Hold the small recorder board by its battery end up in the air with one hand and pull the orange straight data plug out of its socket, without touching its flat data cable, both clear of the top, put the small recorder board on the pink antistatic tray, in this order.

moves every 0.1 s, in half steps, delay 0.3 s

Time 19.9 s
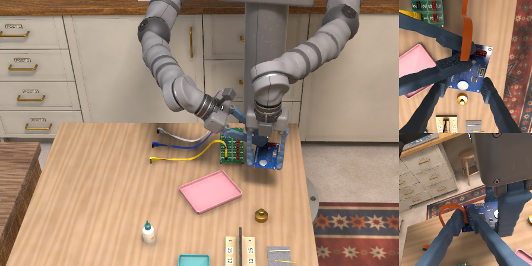C539 R538743541584553489480511403004e461710629 L537751526500600500598500479058e590685591

R500498494537500491500
R500500494542500491500
R499498498516500498500
R499498503489500504500
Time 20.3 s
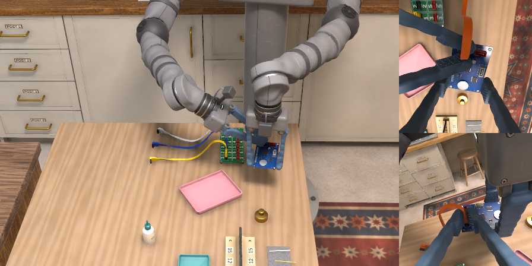C539 R538743541584552488480510402004e460711630 L537751526500600500598500479058e590685591

R499498504479502506500
R499498503
hold
hold
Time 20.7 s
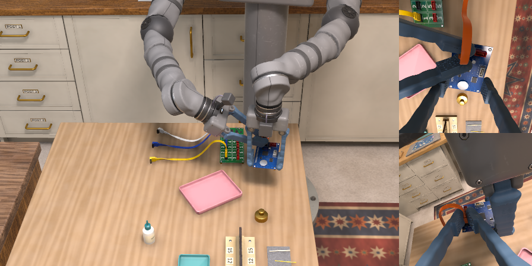C539 R538743541585552492480517403004e464707626 L537751526500600500598500478058e590685591

hold
R501500502484500504500
R501498504476500504500
R499498503490500502500
R497498499518498496500
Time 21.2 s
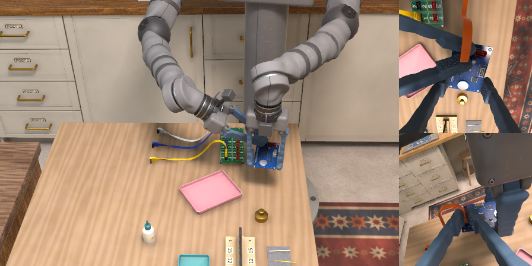C539 R538743541585552490480513403004e461709628 L537751526500600500598500479058e590685591

R500498494537498491500
R500500494542500491500
R499498498516500498500
R501498502489502504500
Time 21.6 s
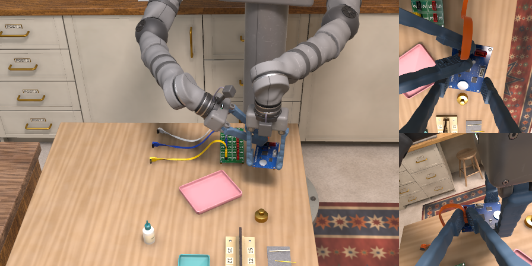C539 R538743541584553487480508402004e460710630 L537751526500600500598500479058e590685591

R499498504479500506500
R499498503
R500498500494500500500e498512507
hold
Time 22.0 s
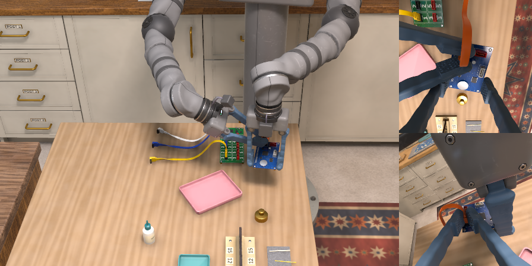C539 R538743541585552494481521404004e464706626 L537751526500600500598500479058e590685591

hold
hold
hold
R499500503484500504500
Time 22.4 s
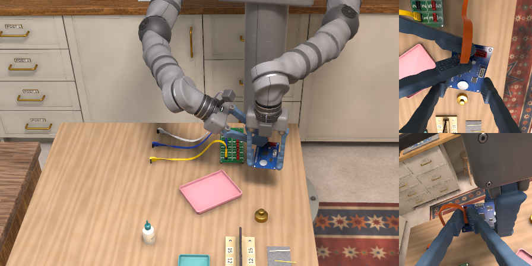C539 R538743541585552490480514403004e462709628 L537751526500600500598500479058e590685591

R499500504474500505500
R499500503486500503500
R500500500511500496500
R501500496533498492500
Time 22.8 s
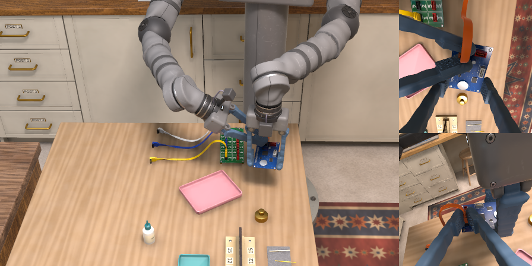C539 R538743541584553488480510403004e461709628 L537751526500600500598500479058e590685591

R501498496538500493500
R499498498516500496500
R501498502486500503500
R499498504465500509500
